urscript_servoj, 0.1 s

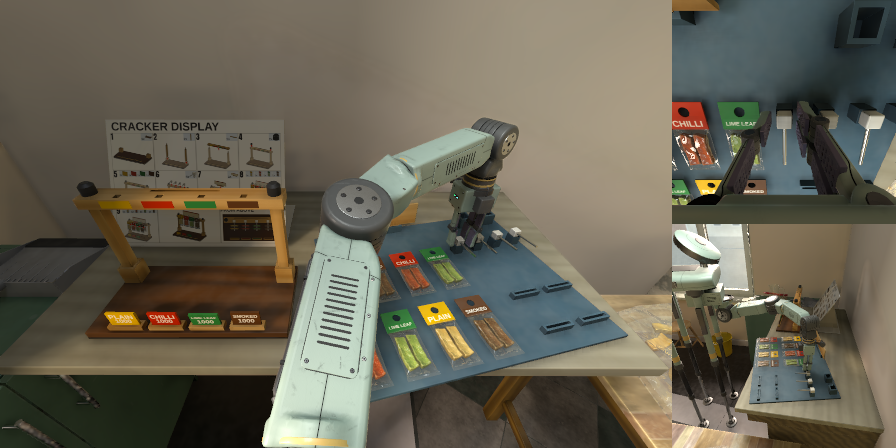R joints 22 106 96 54 74 95 -69, 652 -504 53, 0 0 -100, -13 -99 0, 32. Torso joints 608. Base. Head -20 36. Camera 238 -30 493, 76 -28 -59, -34 -94 0
servoj([0.3889, 1.8469, 1.6750, 0.9456, 1.2857, 1.6510, -1.2005])
rq_move(187)
set_torso([0.608])
set_base([0.000, 0.000, 0.0000])
set_head([-0.3491, 0.6282])

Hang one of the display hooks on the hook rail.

servoj([0.3900, 1.8479, 1.6746, 0.9435, 1.2851, 1.6526, -1.1997])
rq_move(238)
set_head([-0.3515, 0.6282])
